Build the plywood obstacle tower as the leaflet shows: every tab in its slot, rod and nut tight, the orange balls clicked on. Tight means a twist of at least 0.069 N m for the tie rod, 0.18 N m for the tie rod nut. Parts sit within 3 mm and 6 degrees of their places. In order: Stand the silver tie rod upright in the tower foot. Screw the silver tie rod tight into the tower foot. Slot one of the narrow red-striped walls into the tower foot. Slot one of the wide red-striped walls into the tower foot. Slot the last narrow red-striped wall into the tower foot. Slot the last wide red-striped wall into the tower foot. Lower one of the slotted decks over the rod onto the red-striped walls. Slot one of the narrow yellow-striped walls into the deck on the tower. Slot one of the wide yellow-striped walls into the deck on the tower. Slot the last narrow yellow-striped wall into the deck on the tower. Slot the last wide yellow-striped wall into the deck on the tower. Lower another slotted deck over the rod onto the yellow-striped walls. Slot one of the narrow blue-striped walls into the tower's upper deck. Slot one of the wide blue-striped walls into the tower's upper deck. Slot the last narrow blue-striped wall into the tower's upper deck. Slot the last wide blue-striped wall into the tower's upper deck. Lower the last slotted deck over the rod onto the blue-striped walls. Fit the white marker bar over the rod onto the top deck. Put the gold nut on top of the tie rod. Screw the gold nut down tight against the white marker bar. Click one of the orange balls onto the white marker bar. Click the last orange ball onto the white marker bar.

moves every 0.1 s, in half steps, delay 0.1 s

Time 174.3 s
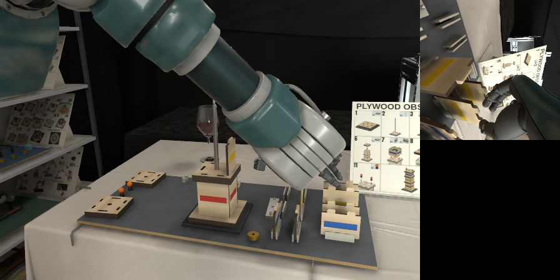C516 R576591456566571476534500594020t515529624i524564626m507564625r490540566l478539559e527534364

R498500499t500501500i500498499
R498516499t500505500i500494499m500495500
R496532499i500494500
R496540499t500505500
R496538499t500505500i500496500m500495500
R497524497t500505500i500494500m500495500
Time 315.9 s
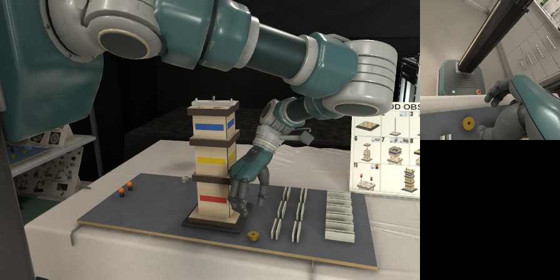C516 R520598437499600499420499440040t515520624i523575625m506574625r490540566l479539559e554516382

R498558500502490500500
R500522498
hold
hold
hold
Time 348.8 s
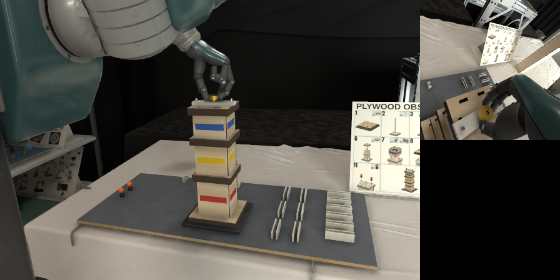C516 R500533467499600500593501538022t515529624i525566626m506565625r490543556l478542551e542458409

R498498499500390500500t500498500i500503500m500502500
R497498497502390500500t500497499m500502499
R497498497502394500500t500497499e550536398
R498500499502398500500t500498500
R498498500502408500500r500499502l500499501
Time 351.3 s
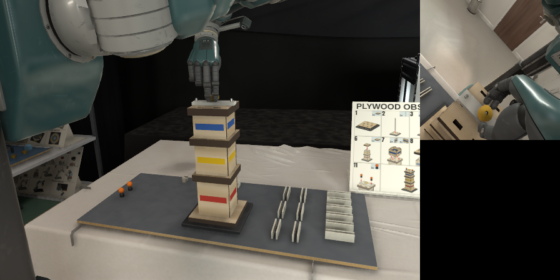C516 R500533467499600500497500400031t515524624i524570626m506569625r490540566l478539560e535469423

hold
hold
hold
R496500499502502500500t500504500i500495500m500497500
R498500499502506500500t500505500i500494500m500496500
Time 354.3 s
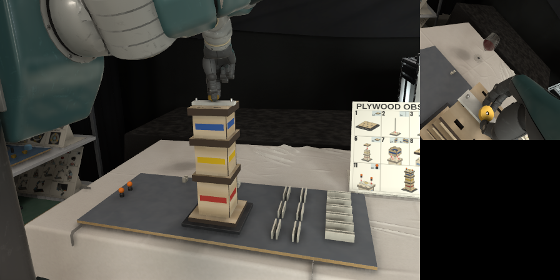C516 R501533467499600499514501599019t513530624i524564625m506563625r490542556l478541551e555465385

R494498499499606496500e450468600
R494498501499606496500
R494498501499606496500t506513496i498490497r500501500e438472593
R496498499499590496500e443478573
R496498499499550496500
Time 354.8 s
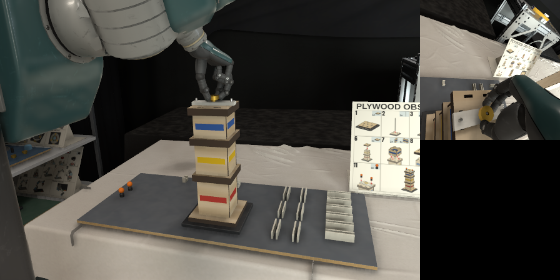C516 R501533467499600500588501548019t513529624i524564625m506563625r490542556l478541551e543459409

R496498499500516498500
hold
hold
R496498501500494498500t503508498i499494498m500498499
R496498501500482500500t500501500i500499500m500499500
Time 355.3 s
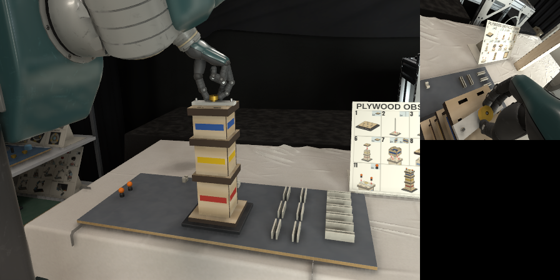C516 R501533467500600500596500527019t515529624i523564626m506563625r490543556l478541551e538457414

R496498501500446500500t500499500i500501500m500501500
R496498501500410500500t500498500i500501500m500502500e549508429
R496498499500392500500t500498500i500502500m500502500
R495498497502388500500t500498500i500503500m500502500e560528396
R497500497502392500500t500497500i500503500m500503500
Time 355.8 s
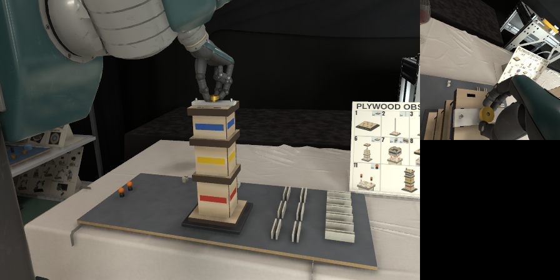C516 R500533467499600499568501573024t515527624i524566626m506566625r490543556l478541551e547459401

R498498499502396500500i500502500
R500498498502406500500t500499500e529530423
R500500498500416502500i500501500r500499502l500499501
R498498499500422502500m500501500l500499503
R498498500500424502500r500498506
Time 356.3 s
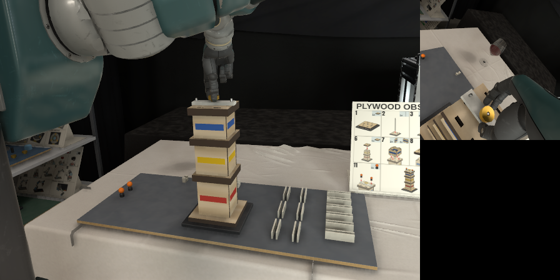C516 R500533467500600499480501598030t514524624i524569626m506569625r490542557l478541552e557467380

R498498500502426500500t500499500m501501500r500499504l501499505e510540491
R498500500502424500500e512562505
R498500499500418500500r500500502l500500503e509574520
R498500499500412500500r500500502l500500502e501568539
R498500499500404500500r500500502
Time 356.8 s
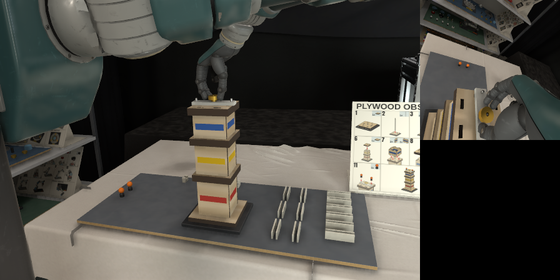C516 R501533467501600499427501568031t514524624i524570626m507570625r490541562l478540557e558477381

R498500499500396500500t501500500r500500502l501500501
R496498499500390500500r500500502l501500501
R496500499500388500500
R496500499500388500500e458500592
R498500499500388498500r500499501l500499501e450486594
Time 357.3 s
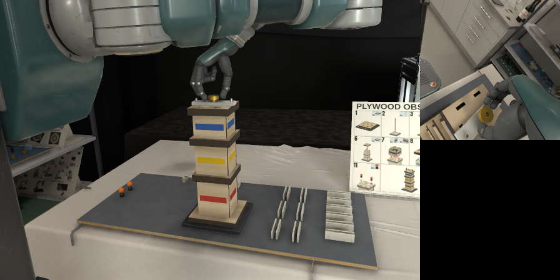C516 R501533467500600500402500482031t515524624i524570626m507570625r490541565l479540559e553485400

R498498500499388496500
R498498499499388496500e447482578
R496500499500388498500e445448564
R498498499501388498500e443414553
R500496498501412496500e452422534
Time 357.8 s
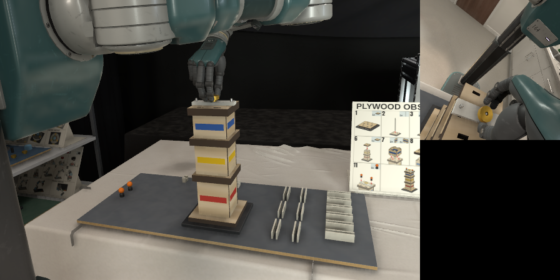C516 R500533467498600500462499408031t515524624i524570626m507570625r490540566l479539560e541480420

R500496498499454496500
R500500500500488498500
hold
hold
hold
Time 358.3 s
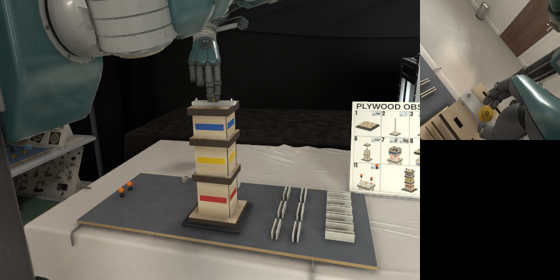C516 R501533467500600499501499400031t515524624i524570626m507570625r490540566l479539560e535470424

R495498497t500502500i500496500m500497500
R497498497500504500500t500504500i500494500m500495500
R500498498500512500500i500494500m500495500
R498500499500518500500t500504500i500494499m500495500
R498500499500530500500t500504500i500498499m500495500
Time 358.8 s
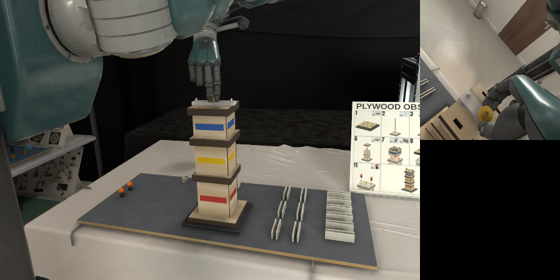C516 R500533467500600499497499400024t515526624i524565626m507566625r490540566l479539560e535470424

R498500499500546500500t500503499i500497499m500498499e513502487
R498500499502574500500t501510498i499494499m499496498r500501498l500501498
R498500499501596498500t502515496i498491498m499493497r500500497l501500497e539506456
R498498499500608500500t502511497i498492498m499494497l501501497e546504442
R498498499500610500500t502513496i498491497m500493497r500500497l501501497
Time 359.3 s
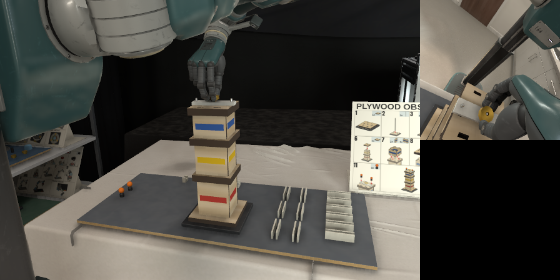C516 R501533467501600500439500421020t515529624i524563626m506564625r490540564l479539558e543471414

R498498499500612500500t502515496i499490497m500492497r500500497e550498416
R498498499502612501500t502517495l500500498
R498498499502612500500t503518495i498490497m500492497r500500497l500500498e542494406
R498498499502610500500l500500498e532486408
R498498499502606500500r500501497l500501498
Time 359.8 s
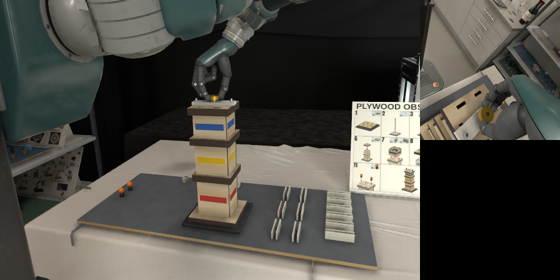C516 R501533467501600499400501499019t514529624i525562625m506563625r490540560l479540555e553470397

R495498497502600500500e512472429
R495498497502570501500
Ri498489497r500501498l500501498
hold
Rt504517495i498490497
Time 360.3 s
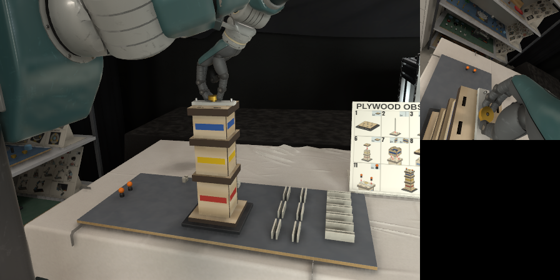C516 R501533467499600499423500564019t514529624i524562626m506563625r490541557l478541552e556465382

Rt504512497i498492498m500495499r499501499
Rr499502499
Rm500495498
R499500496500502498500r500501500
hold
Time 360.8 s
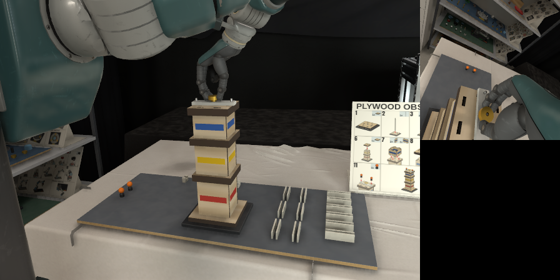C516 R501533467499600500422500563019t515528624i524563626m506563625r490543555l478542551e556465382

Rt503513496i499491497
Rt503515496m500493498
Rt503517495i498489496m500493497
R497500497500508500500t503518495m500492497
R497500497500532500500e495474487
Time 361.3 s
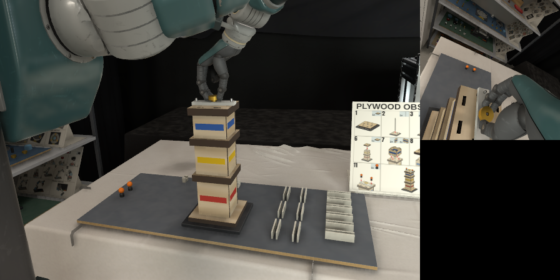C516 R501533467500600500423500564019t515529624i524562626m506563625r490543556l478542551e556465382

R498500499500556498500t504518495
R495498497500566498500e484450492
R495500497500566500500e490474494
R497500497500564500500e500500498
R497500497500554500500e505514503
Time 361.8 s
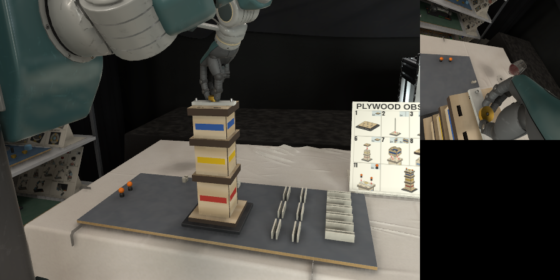C516 R501533467500600499463501593019t515529624i524563626m506563625r490543556l478542551e553456380

R496498499500532500500
hold
Rt503515495
Rt503511497i498491497m500494498
hold
R497500497500502498500
R497500497500528498500e506518507
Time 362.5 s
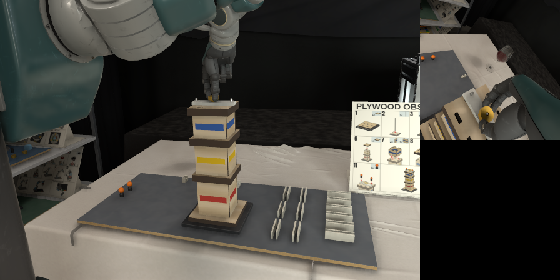C516 R501533467500600499482501598019t515529624i524563626m506563625r490543556l478542551e553458380

R495500497500562500500t503513496i498490497e506532525
R497500497500586500500t503515496i498489497m500493497
R496500499500596500500t503517495i498488497m500492497
R496498499501574498500i497487496
R496498499501536498500
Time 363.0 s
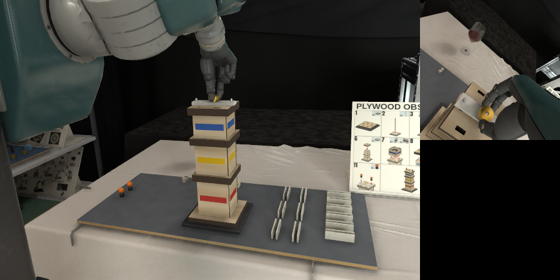C516 R501533467499600499535501594019t516529624i524563626m506563625r490543556l478542551e552460390

hold
Rt503515495i498489496m501493497
Rt502512497i498491497m501495498
R496500499498528500500
R496500499498570500500e464480564
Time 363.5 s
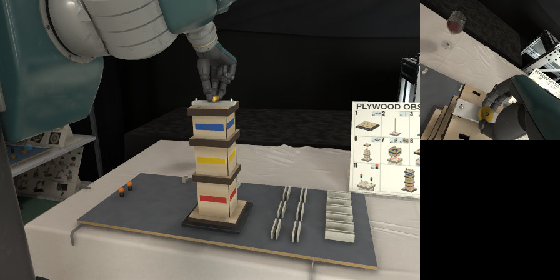C516 R501533467500600500550500586019t516529624i524563626m506563625r490543556l478542551e549458396

R496500499500600500500t502513496i498490497
R496498499500608498500t502515495i498489496m500494497e439484588
R496498499500582498500t503517495i498488496m500493497
R496498499500540498500t503518495m500492497
R497498497
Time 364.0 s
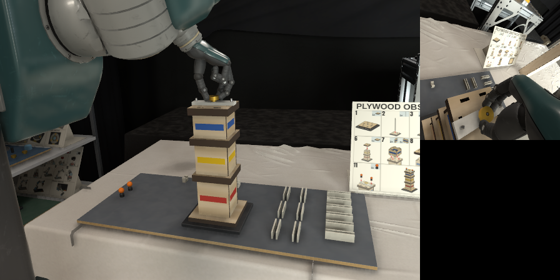C516 R501533467500600500595500532019t514529624i524563626m506563625r490543556l478542551e538454412

R497498497500502500500
Rt503512497i498491497m500495498
hold
hold
R498498499500494500500t502509498i498493498m500496499
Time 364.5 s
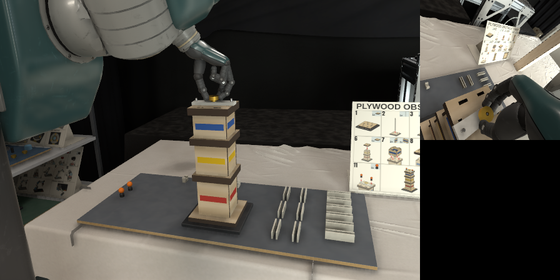C516 R501533467500600500596500527019t515529624i524563626m507563625r490543556l478542551e537454413

R498498499500482500500t501503500i500498500m500499500
R498498499500448500500t500499500i500501500m500501500
R498498499500412500500t499499500i500501500m500501500e551508428
R497498497500392500500t499498499i500502499m500501499
R497498497500390500500t499498500i500503500m500502500e562530397
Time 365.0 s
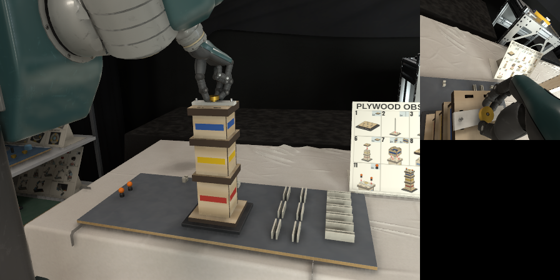C516 R501533467500600499568500573024t515526624i524565626m506565625r490543556l478542551e546456401

R498500499500392502500t500496500i500506500m500505500r500499502l500499501
R496500499502396501500t500498500m500505500r500498504l500498504e542536406
R498500499502406501500r500497505l501497504
R498498500502418500500i499500500m500501500r500499506l501499505
R498498500500424500500
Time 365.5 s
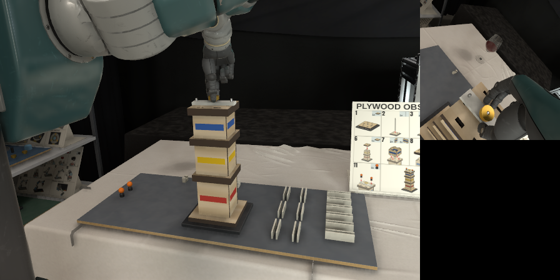C516 R501533467500600499494501600032t515524624i524571626m506571625r490541560l478539555e555463383

R498498500500428502500r500501504l500500503e513530476
R498498500500428502500r500500502e514550490
R500500500502428501500r500500502l500500502e515566501
R500500498500422500500r500499501e510568516
R498500499500414500500r500499501e503564532
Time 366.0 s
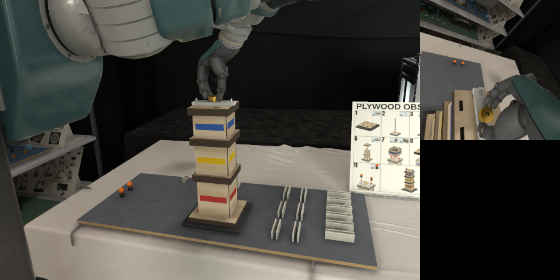C516 R501533467500600499435500576031t515524624i523570626m506570625r490541565l478539559e558473379

R496500499500404500500l501500501
R496500499500396500500
R496498499500392500500
R496500499500390500500e466508592
R498500499500388500500
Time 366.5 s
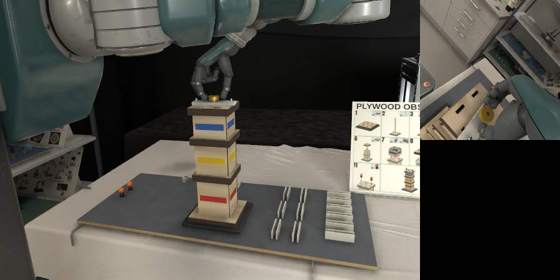C516 R501533467500600500400500497031t515524624i523570626m506570625r490540566l479539560e556483394

R498500499500388498500e452492593
R498500499500388498500e448482586
R498498499501388498500
R498498499501388496500e448470566
R498498499501388496500e443434556
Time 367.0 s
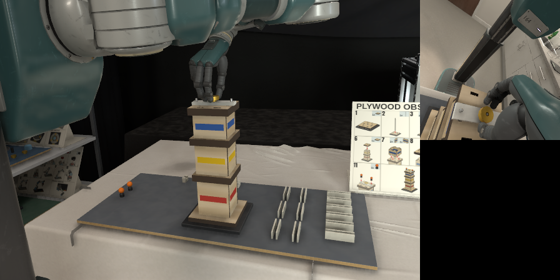C516 R500533467498600500449499414031t515524624i523570626m506570625r490540566l479539560e544482415

R498498500499404496500e448422541
R500498498499446496500
hold
hold
hold
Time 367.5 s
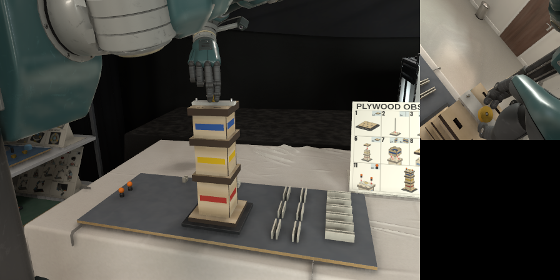C516 R501533467500600500501500400031t515524624i523570626m506570625r490540566l479539560e535470423

hold
hold
R494498501
hold
hold
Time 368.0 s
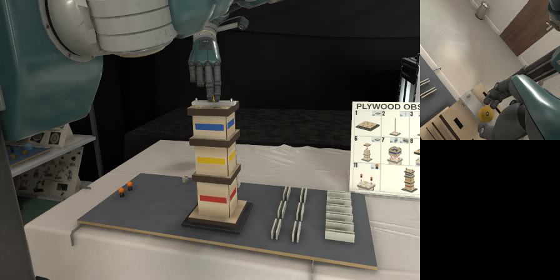C516 R500533467500600500500500400031t515524624i523570626m506570625r490540566l479539560e535470424

hold
Rt500504501i500494500m500495500
R497498497500504500500
R497498497500510500500t500505500i500493500m500495500
R498500499500518500500t500506500i500493500m500495500
R498500499500530500500t500502499i500498499m500495500e506500492
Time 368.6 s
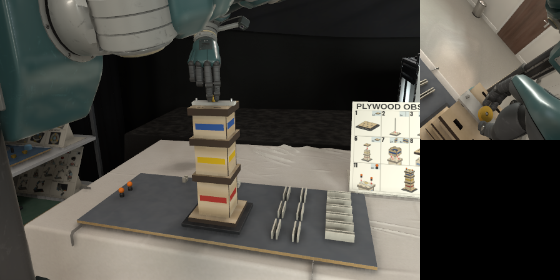C516 R500533467500600500496500400023t515527625i523565626m506565625r490540566l479539560e535470424

R498500499500546500500m500494500
R498500499500568500500t502509498i499493498m500497499l500500499
R498500499500586500500t503517496i499490498m499495497r500500497l500500497e534504461
R500500498500594500500t503523493i498487496m499492495
R500498498500596500500i498488496r500500497e544502440
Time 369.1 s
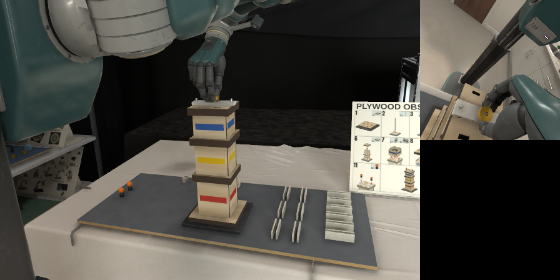C516 R500533467500600499443500418020t513528625i524563626m506563626r490540564l479539558e540471418

R498498499500598500500r500500497l501501498
R497498497502592500500t506520494l501501498e541496429
R497498497502558500500r500500497l501501498
R497498497500522500500r500500497l500500498
R496498499500504500500
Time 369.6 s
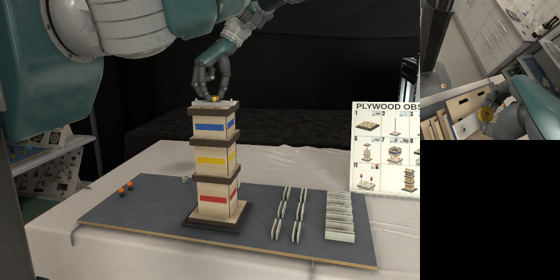C516 R501533467500600499404500473019t512529624i524563626m506563625r490540560l479540555e550470403

Rr500501497l500500498
R497498497
hold
Ri498488496r500501499l500501499
R497498497500518500500
R497498497500550500500
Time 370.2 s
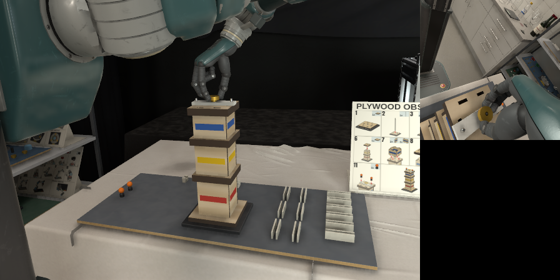C516 R501533467500600499404500473019t513529624i524563626m506562625r490541557l479541552e550470403

R497498497500576500500t506521493m500493497r499501499l500501499e524492437
R497498497502584500500
R495498497502568500500
R495498497500536500500
Rt508521494r500501500
